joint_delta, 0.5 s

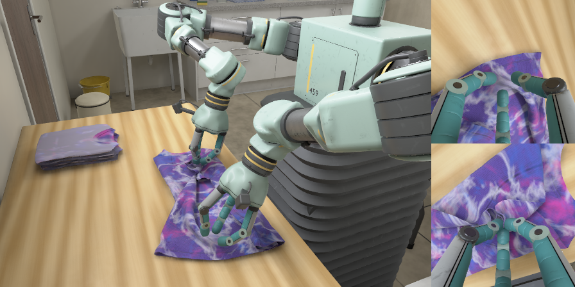R joints 101 27 -107 135 -139 97 51, 403 -92 42, 31 0 -95, -82 -50 -27, 1, tips 0 -7 148, 8 5 148, -7 4 148. L joints 111 38 -127 137 -153 82 83, 461 177 43, 51 0 -86, 86 -6 51, 24, tips 0 21 146, 16 -10 147, -16 -10 147. Torso joints 264. Base. Camera 637 631 509, -32 -81 -49, -93 36 0

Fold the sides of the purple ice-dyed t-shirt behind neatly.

R500500500500500500500527t500526483i472483477m528483476 L543452529301854399163514t500506500i506496500m493497500 B500500500
